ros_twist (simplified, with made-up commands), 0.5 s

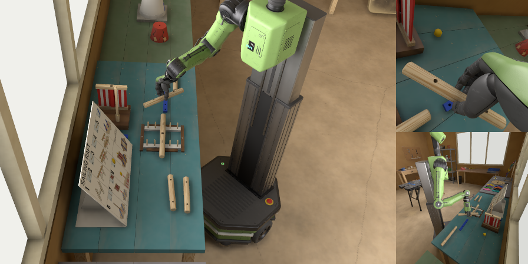R 290 -336 103, 3 17 -99, -16 -97 -17, 20, tips 15 29 124, 24 63 126, 6 64 125, -10 42 56. Base. Camera 1337 791 1482, -53 -45 -72, -71 70 8

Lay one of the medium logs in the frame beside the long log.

twist: {linear: {x: 0.000, y: 0.000, z: 0.000}, angular: {x: 0.00, y: 0.00, z: 0.00}}
gripper: {position: 0.005}
thumb: {thumb_x: 0.000, thumb_y: 0.000, thumb_z: 0.000}
index: {index_x: 0.000, index_y: 0.000, index_z: 0.000}
middle: {middle_x: 0.000, middle_y: 0.000, middle_z: 0.000}
ring: {ring_x: 0.000, ring_y: 0.000, ring_z: 0.000}
cmd_vel: {linear: {x: -0.101, y: -0.014}, angular: {z: 0.560}}
